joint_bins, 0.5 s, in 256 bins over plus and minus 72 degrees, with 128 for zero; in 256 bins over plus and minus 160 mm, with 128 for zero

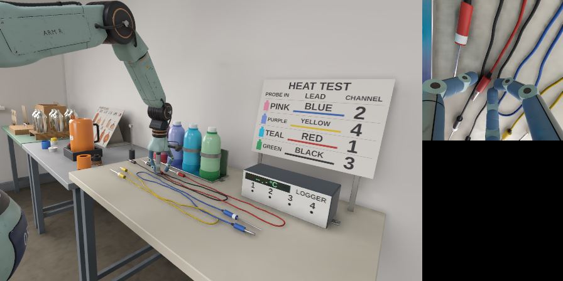R joints -27 54 80 -1 37 -150, 505 292 23, 2 6 -100, -100 2 -1, 20, tips 0 -34 146, 9 5 147, -8 5 146. Torso joints 282. Base. Camera 97 -516 345, 63 75 -20, 77 -64 6

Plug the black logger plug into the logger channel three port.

128 129 127 128 128 128 35 128 128 128 128 128 128 128 128 128 128 128 128 128
